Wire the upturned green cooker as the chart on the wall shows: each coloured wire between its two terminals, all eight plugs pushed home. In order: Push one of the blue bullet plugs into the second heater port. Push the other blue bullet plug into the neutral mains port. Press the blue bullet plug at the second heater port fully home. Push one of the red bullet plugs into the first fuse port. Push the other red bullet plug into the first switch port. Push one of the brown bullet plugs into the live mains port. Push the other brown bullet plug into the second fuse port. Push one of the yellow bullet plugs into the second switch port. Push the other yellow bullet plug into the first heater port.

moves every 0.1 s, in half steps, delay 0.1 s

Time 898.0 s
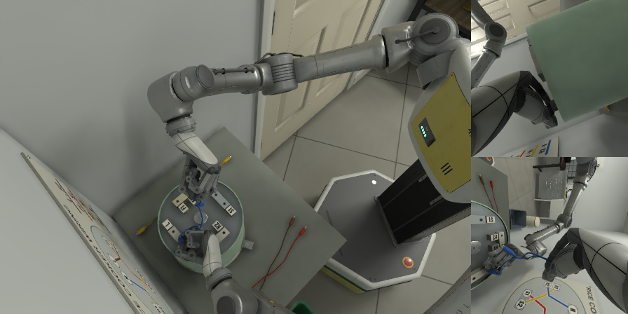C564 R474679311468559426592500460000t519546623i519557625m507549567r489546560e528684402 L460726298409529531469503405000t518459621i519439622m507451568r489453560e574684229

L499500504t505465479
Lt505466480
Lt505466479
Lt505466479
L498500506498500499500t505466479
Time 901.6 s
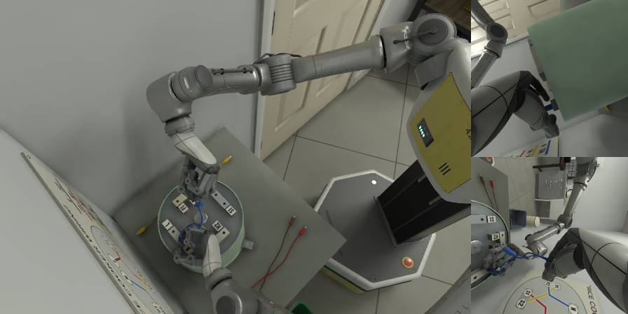C564 R473679311468559426592500460000t519546623i519558625m507547571r489545564e528685402 L461725298410529532468504405019t516474622i517425624m507453580r489457571e575684228

Rm500500501 L535482491509516499500
L550478484515526501500
R506500502500498500500 L559478483516532502500
R511502500500494500500 L560480486517532500500
R515506499500490500500 L556482493519532500500
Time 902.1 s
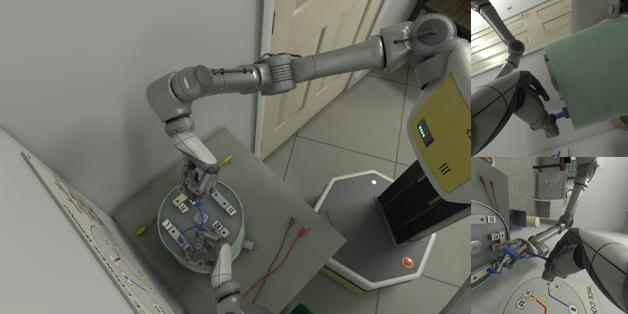C564 R474680311470559425593500462000t519546623i519558625m507547572r489545564e528685402 L474720295419523554448515416019t516474622i517425624m507453580r489457571e579681223

R522508499500484500500 L551486501519534500500
R527512501500482500500 L546490508519534500500
R527512501500480500500 L541490517518534502500
R528512499500478500500 L536490524518534502500
R528512499500480500500 L531488526517532500500
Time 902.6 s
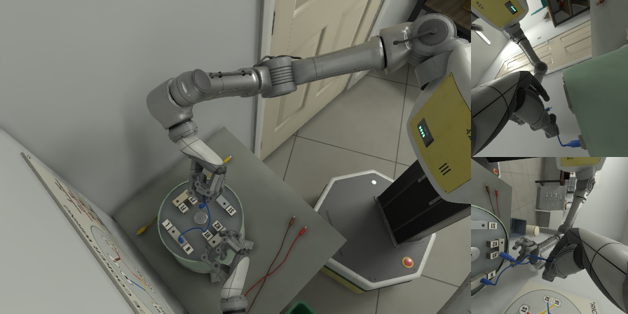C564 R480683311481559421597500477000t519546623i519558625m507547572r489545564e528685399 L486717298438512577427526437019t516474622i517425624m507453580r489457571e576685228

R525512501500482500500 L530488524517530500500
R523510502500484500500 L525490518515526501500
R519506500500488500500t501507497i502492496 L519492511510520502500
R513502500501492498500t501508497i502491495m500501499r500500499 L514494507506514500500
R508500501t501509497i502490495m500501498r500501498 L511496506504508499500
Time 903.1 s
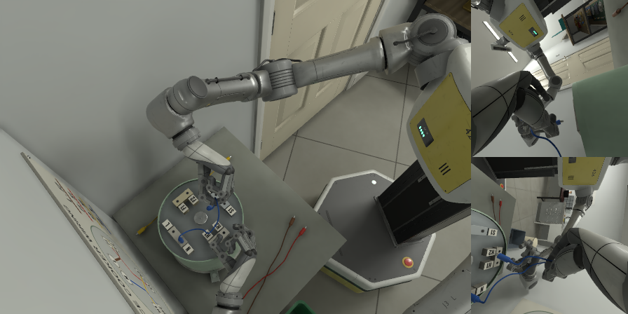C564 R486686310493559419600500491000t519547623i520558625m507548572r489545564e528685397 L493714302458501591414533460019t516474622i517425624m507453580r489457571e570689236

R506500500500498500500t501509496i501490494m500501497
R504500501t501510496i502489494r500501498 L504496501
Rt501510496m500500498
Rt501510496i502489494
Rt501510496r500500499
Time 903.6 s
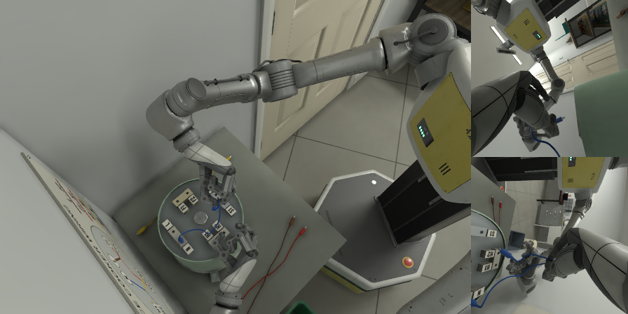C564 R487686310494559419600500492000t519547623i520558625m507548568r489547561e528685397 L493714302459500591414533462019t516474622i517425624m507453580r489457571e570689236

Rt501510496
Rt501510496
Rt501510496
Rt501510496
Rt501510496
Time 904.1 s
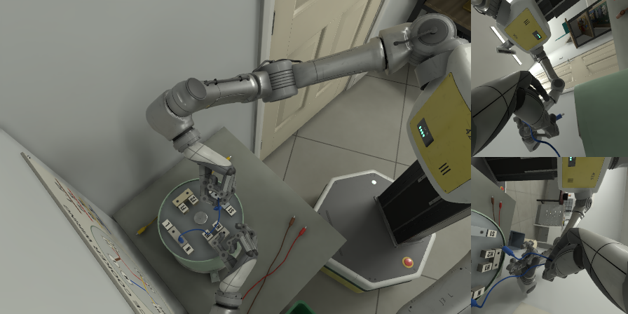C564 R487686310494559419600500492000t519547623i519558625m507548568r489547560e528685397 L493714302459500591414533462019t516474622i517425624m507453580r489457571e570689236

Rt501510496
Rt501510496
Rt501510496
Rt501510496
Rt501510496
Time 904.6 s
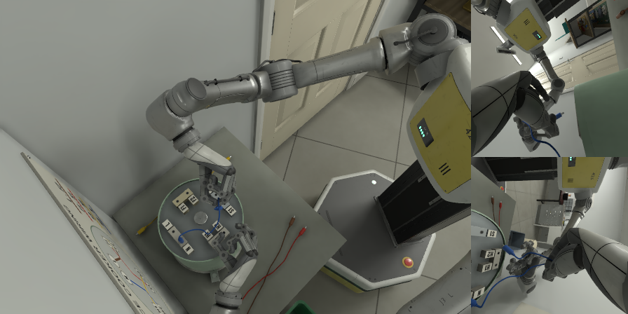C564 R486686310494559419600500492000t519547623i519558625m507548568r489547560e528685397 L493714302459500591414533462019t516474622i517425624m507453580r489457571e570689236

Rt501510496
Rt501510496
Rt501510496
Rt501510496
Rt501510496
Rt501510496
Rt501510496
Rt501510496
Rt501510496
Rt501510496
Rt501510496
Rt501510496
Rt501510496
Rt501510496
Rt501510496
Rt501510496
Rt501510496
Rt501510496
Rt501510496
Rt501510496
Rt501510496
Rt501510496
Rt501510496
Rt501510496
Rt501510496
Rt501510496
Rt501510496
Rt501510496
Rt501510496
Rt501510496
Rt501510496
Rt501510496
Rt501510496
Rt501510496
Rt501510496
Rt501510496
Rt501510496
Rt501510496
Rt501510496
Rt501510496
Rt501510496
Rt501510496
Rt501510496
Rt501510496
Rt501510496
Rt501510496
Rt501510496
Rt501510496
Rt501510496
Rt501510496
Rt501510496
Rt501510496
Rt501510496 L501496509
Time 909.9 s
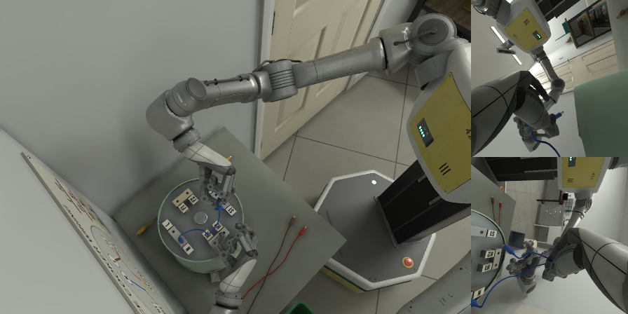C564 R486686310494559419600500492000t519547623i519558625m507548568r489547560e528685397 L493714302459500591414533462019t516474622i517425624m507453580r489457571e570689236

Rt501510496 L494490523498504495500e479496529
Rt501510496 L485486535497506490500e469494544
Rt501510496 L482484543496506488500e465498549
Rt501510496 L484486539498506489500e473502550
Rt501510496 L490490526499504491500
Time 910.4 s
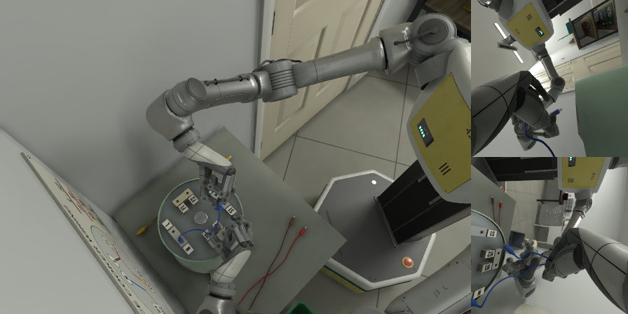C564 R486686310494559419600500492000t519547623i519558625m507548568r489547560e528685397 L490712310464505593415539465019t516474622i517425624m507453580r489457571e564688244

Rt501510496 L497492514
Rt501510496
Rt501510496
Rt501510496
Rt501510496
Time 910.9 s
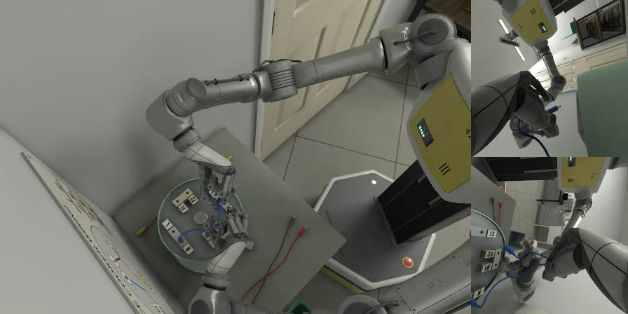C564 R486686310494559419600500492000t519547623i519558625m507548568r489547560e528685397 L488711312465506593415541466019t516474622i517425624m507453580r489457571e563687246

Rt501510496
Rt501510496
Rt501510496 L506498502
Rt501510496
Rt501510496
Rt501510496
Rt501510496
Rt501510496
Rt501510496
Rt501510496
Rt501510496
Rt501510496
Rt501510496
Rt501510496
Rt501510496
Rt501510496
Rt501510496
Rt501510496
Rt501510496
Rt501510496
Rt501510496 Lt500499500i500502500
Rt501510496 L502494507t501495500i501505500
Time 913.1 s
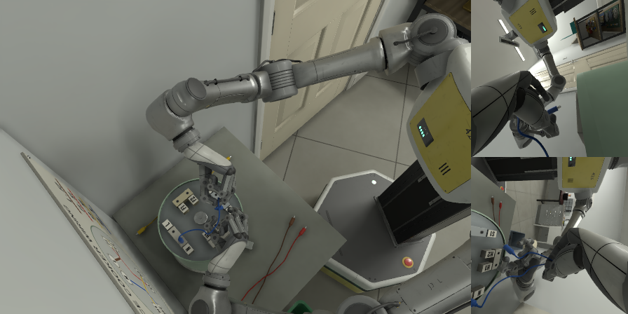C564 R486686310494559419600500492000t519547623i519558625m507548568r489547560e528685397 L489711312465506593415541466018t516473622i517425624m507453580r489457571e563687246

Rt501510496 L500492513i501505500
Rt501510496 L496492516t501495500i501505500
Rt501510496 L495494513t501495500i501505500
Rt501510496 L498494512t501495500i500505500
Rt501510496 L500494511t501495500i500505500
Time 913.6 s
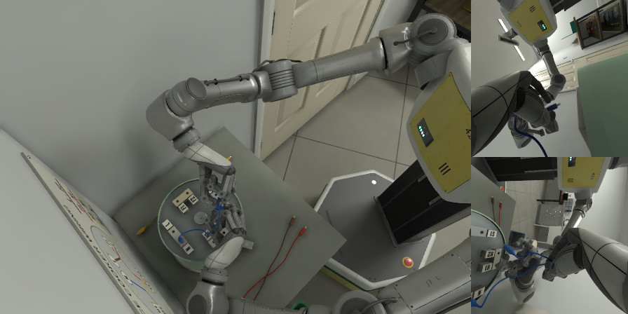C564 R486686310494559419600500492000t519547623i519558625m507548568r489547560e528685397 L487710315465506593415541466007t517466622i519433624m507453580r489457571e562687248

Rt501510496 Lt501495500i500505500
Rt501510496 L503496503t501496500i501506500
Rt501510496 Lt501496500i501506499
Rt501510496 Lt500498499i500503498
Rt501510496 Lt501493497i501507496m500500498r500500498
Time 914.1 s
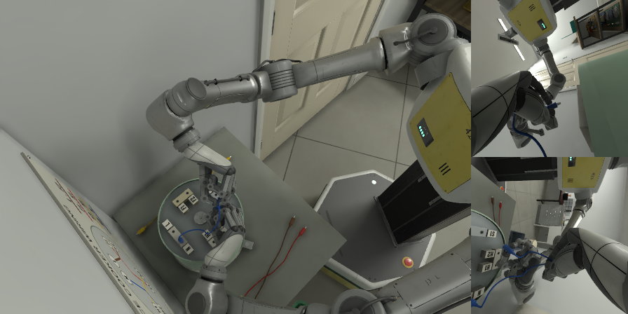C564 R486686310494559419600500492000t519547623i519558625m507548568r489547560e528685397 L487710316465506593415541466000t518462623i519438624m507453580r489457571e562687249

Rt501510496 Lt501488495i502511493m500500496r500500497
Rt501510496 Lt501486495i502512494r500500497
Rt501510496 Lt501487495i502512494m500500497r500500497
Rt501510496 Lt501487495m500500497r500500497
Rt501510496 Lt501488495m500500497r500500497
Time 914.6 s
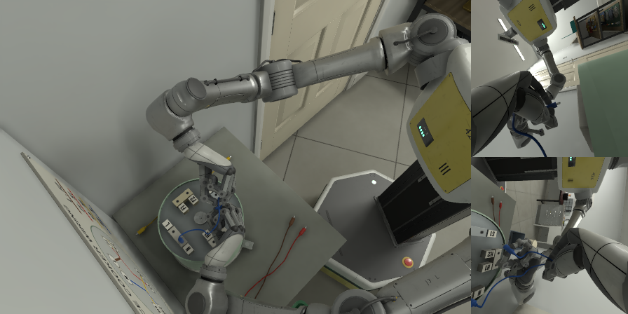C564 R486686310494559419600500492000t519547623i519558625m507548568r489547560e528685397 L487710316465506593415541466000t518460622i519438623m507453575r489456567e562687249

Rt501510496 Lt501488495m500500497r500500497
Rt501510496 Lt501488495m500500497r500499497
Rt501510496 Lt501488495m500500497r500499497
Rt501510496 Lt501488496m500500497r500499497
Rt501510496 Lt501488496m500500497
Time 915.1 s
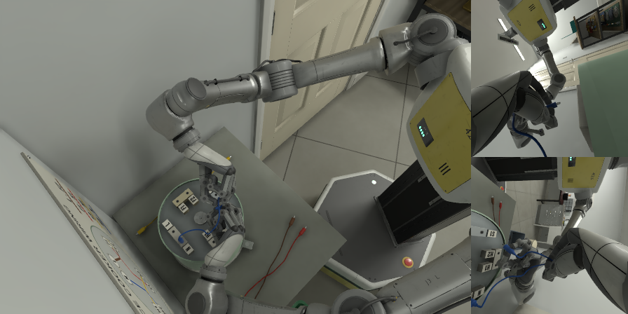C564 R486686310494559419600500492000t519547623i519558625m507548568r489547560e528685397 L487710316465506593415541466000t518460621i519438623m507453570r489455562e562687249

Rt501510496 Lt501488496m500499498r500499498
Rt501510496 Lt501487495r499498499
Rt501510496 Lt501487495m500499499
Rt501510496 Lt501487495
Rt501510496 Lt501488495
Rt501510496 Lt501488495
Rt501510496 Lt501488495
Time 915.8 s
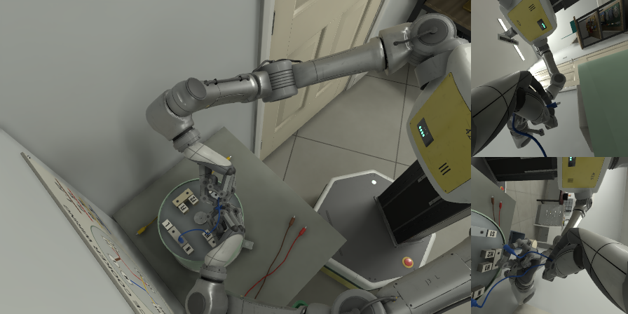C564 R486686310494559419600500492000t519547623i519558625m507548568r489547560e528685397 L487710316465506593415541466000t518460621i519438623m507451568r488453560e562687249

Rt501510496 Lt501488495
Rt501510496 Lt501488495
Rt501510496 Lt501488495
Rt501510496 Lt501488496
Rt501510496 Lt501488496
Rt501510496 Lt501488496
Rt501510496 Lt501487495
Rt501510496 Lt501487495
